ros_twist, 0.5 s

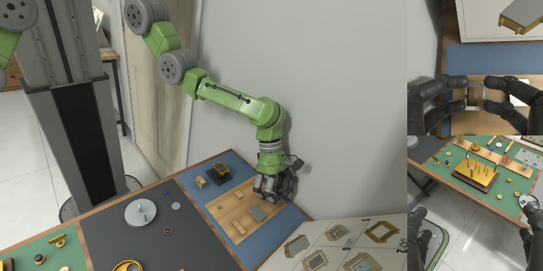R 256 -445 139, 61 28 -74, 46 -89 5, 126, tips 18 -74 147, 18 74 147, -18 74 147, -18 -74 147. L 678 298 34, 51 -6 -86, -12 -99 0, 16, tips 18 17 129, 18 -15 129, -18 -19 131, -18 19 131. Base. Camera 769 -153 527, -54 58 -61, 66 74 12

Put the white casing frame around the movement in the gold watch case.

right_twist: {linear: {x: 0.000, y: 0.000, z: 0.000}, angular: {x: 0.00, y: 0.00, z: 0.00}}
right_gripper: {position: 0.126}
right_thumb: {thumb_x: 0.000, thumb_y: 0.000, thumb_z: 0.000}
right_index: {index_x: 0.000, index_y: 0.000, index_z: 0.000}
right_middle: {middle_x: 0.000, middle_y: 0.000, middle_z: 0.000}
right_ring: {ring_x: 0.000, ring_y: 0.000, ring_z: 0.000}
left_twist: {linear: {x: -0.071, y: -0.042, z: 0.030}, angular: {x: 0.47, y: 0.25, z: -1.00}}
left_gripper: {position: 0.016}
left_thumb: {thumb_x: 0.000, thumb_y: 0.000, thumb_z: 0.002}
left_index: {index_x: 0.000, index_y: 0.000, index_z: 0.000}
left_middle: {middle_x: 0.000, middle_y: 0.000, middle_z: 0.000}
left_ring: {ring_x: 0.000, ring_y: 0.000, ring_z: 0.000}
cmd_vel: {linear: {x: 0.000, y: 0.000}, angular: {z: 0.000}}
